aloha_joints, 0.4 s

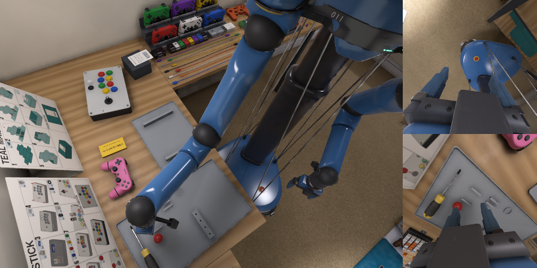R joints 8 35 71 0 -106 57, 627 -295 890, 0 -1 -100, -91 -42 1, 49. L joints 0 -40 120 0 -79 0, 180 216 722, 0 0 -100, 0 -100 0, 94. Torso joints 676. Base. Camera 664 -151 1734, -45 -15 -88, -46 89 8
[0.005, -0.702, 2.089, 0.000, -1.387, -0.004, 1.00, 0.140, 0.609, 1.232, -0.009, -1.844, 0.998, 0.52, 0.676, 0.000, 0.000, 0.000]

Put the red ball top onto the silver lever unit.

[0.002, -0.703, 2.090, 0.000, -1.387, -0.001, 1.00, 0.060, 0.697, 0.953, -0.006, -1.646, 1.166, 0.52, 0.676, 0.000, 0.000, 0.000]
